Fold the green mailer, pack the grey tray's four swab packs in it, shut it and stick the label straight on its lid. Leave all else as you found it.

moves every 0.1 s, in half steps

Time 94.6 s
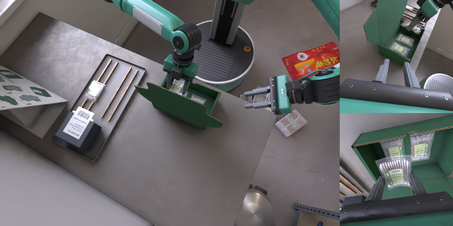C571 R498675335482591464589500455053e447630420 L557661316419558509511499599033e672665362

R590522442
R559530457
R526522477
hold
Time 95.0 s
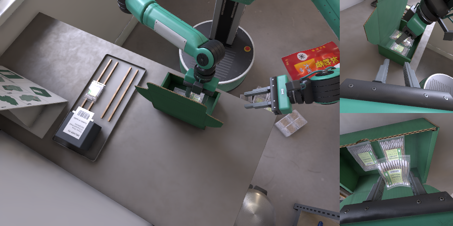C571 R516681323482592464589500455053e461632411 L557661316419558509511499599033e672665362

R499498502
hold
hold
hold
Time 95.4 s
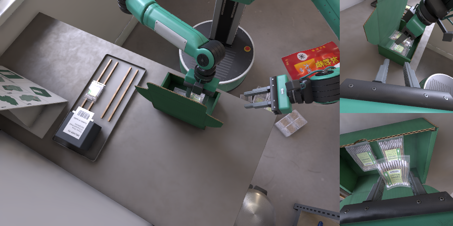C571 R516681323482591464589500455053e461632411 L557661316419558509511500599033e672665362

hold
R497498503
hold
R498498504
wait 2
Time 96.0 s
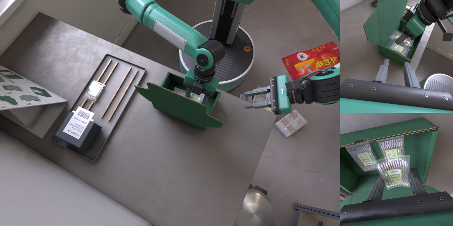C571 R516681323482591464589500455053e461632411 L557661316419558509511499599033e672665362

R498522504
R498546504
R498560504
R499556502
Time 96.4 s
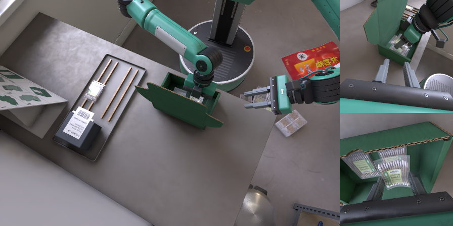C571 R515690323482591464589500455053e461636411 L557661316419558509511499599033e672665362

R501546503
R501532503500500500515
hold
R498502504
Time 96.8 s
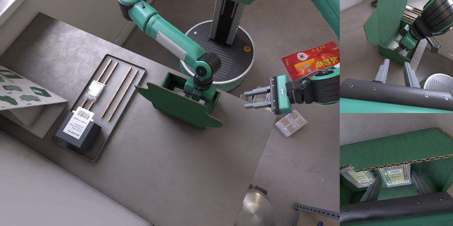C571 R516696323482592464589500455068e461640410 L557661316419558509511499599033e672665362

hold
R500488504
R502442505
R497394512
R471392529
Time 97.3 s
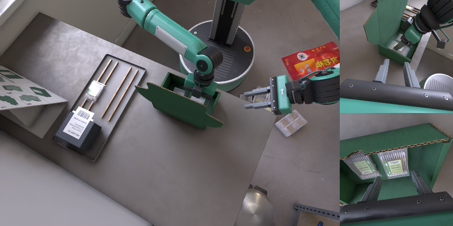C571 R516689324482591464589500455068e460634411 L557662316419558509511499599033e672665362

R436424548
R404462562503500499500
R387482569
R381494573503500499500
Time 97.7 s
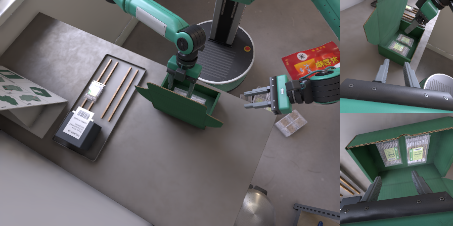C571 R498675336482592464589500455068e444629423 L556661316419558509511499599033e672665362

R377494576503500499500
R378494574
R378494574503500499504
R377496567
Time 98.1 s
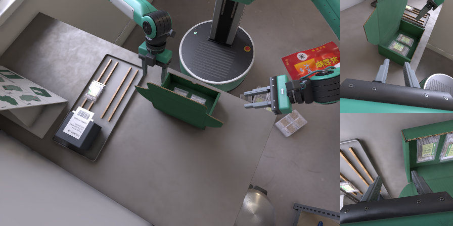C571 R473674351483592465590500456073e426630444 L557661316419558509511500599033e672665362

R374502555503500497500
R373514523505500498500
R370526496505500498500
R367532479505498498500
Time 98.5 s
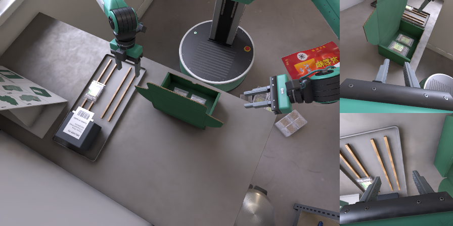C571 R447677357485593468590500456072e417634460 L557661316419558509511500599033e672665362

R365534478505498498500e494512513
R365532478504500500500e498512504
R371528479503500499500
R394524482503500499500
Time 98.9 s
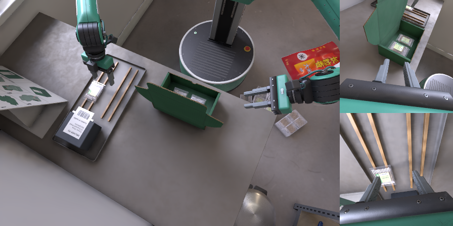C571 R422683353486595471590500457072e416637461 L556661316419558509511500599033e672664362

R418520487503500499500
R458508492
hold
R502498501
